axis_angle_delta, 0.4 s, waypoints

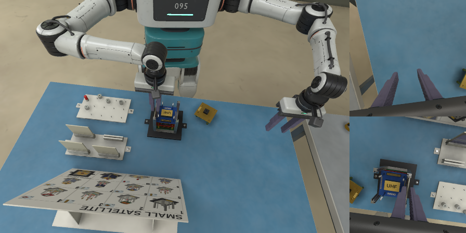R 426 -115 983, -1 0 -100, -19 -98 0, 10. L 558 350 989, 0 0 -100, -20 -98 0, 52. Base. Camera 834 -138 1603, -50 13 -86, 12 99 8

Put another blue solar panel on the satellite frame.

right position: 3.4 -5.4 3.0; rotation: 0.00 0.00 1.00 27.3; gripper: 2.0
left position: -0.1 0.0 0.0; rotation: 0.13 -0.99 0.08 0.5
base: 0.0 0.0 0.0
